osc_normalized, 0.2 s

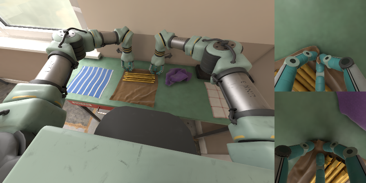R 617 -35 755, 0 0 -100, -100 -1 0, 19, tips 0 -22 145, 13 7 146, -14 8 146. L 616 168 756, 0 0 -100, 100 1 0, 4, tips 0 5 144, 11 -7 148, -10 -6 147. Base. Head 10 56. Camera 96 13 1245, 55 10 -83, 17 -99 0

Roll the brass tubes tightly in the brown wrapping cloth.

[0.000, 0.000, 0.000, 0.000, 0.000, 0.000, 0.61, 0.000, -0.055, 0.006, 0.000, 0.000, 0.000, 0.000, 0.000, 0.000, 0.000, 0.000, 0.000, 0.000, 0.000, 0.000, 1.00, 0.000, 0.000, 0.000, 0.000, 0.000, 0.000, 0.000, 0.000, 0.000, 0.000, 0.000, 0.000, 0.000, 0.000]
